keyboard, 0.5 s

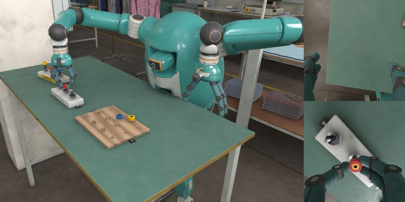R -387 458 1118, 1 100 0, 100 -1 1, 16, tips 0 -17 145, 12 16 147, -12 17 146. L 182 391 801, 0 100 0, -74 0 67, 126, tips 0 75 145, 12 -74 147, -12 -74 147. Camera 531, 1 43 90, 100 -2 0

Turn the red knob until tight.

R> d1 w2 e60 x15
